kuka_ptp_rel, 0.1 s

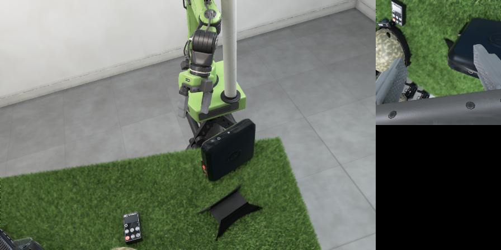R joints -88 7 -3 99 27 45 -56, 164 403 293, 37 38 -85, -79 -35 -50, 94. Torso joints 325. Camera 293 1078 1030, -10 -64 -76, -95 28 -12

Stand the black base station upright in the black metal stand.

PTP_REL {A1 0.75, A2 1.63, A3 0.56, A4 -2.28, A5 -0.16, A6 3.73, A7 4.83}
